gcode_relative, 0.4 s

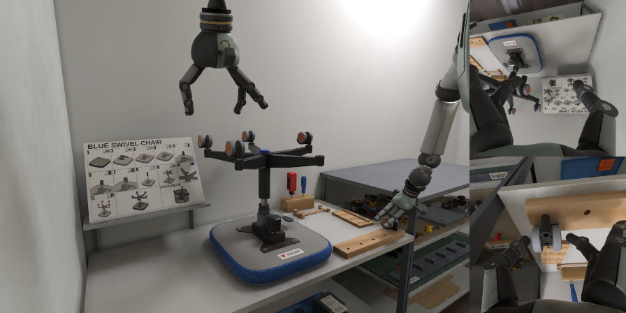R 273 -569 79, 34 -15 -93, 42 91 0, 60, tips 0 -39 145, 23 101 131, 0 38 146, -23 103 129. L 537 323 581, 28 -23 -93, 60 80 -2, 86, tips 0 52 145, 23 -103 129, 0 -51 147, -23 -103 129. Base. Camera 164 726 568, 61 -77 -17, -79 -62 -2

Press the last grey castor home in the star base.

T1 G91 G1 X0.3 Y0.3 Z-3.1 A0.0 B0.0 C0.0 S54.8
T1 M100 (thumb) 0.0 3.4 -0.1
T1 M100 (middle) 0.0 -3.4 -0.1
T2 G91 G1 X0.0 Y0.0 Z0.0 A0.0 B0.0 C0.0 S85.1
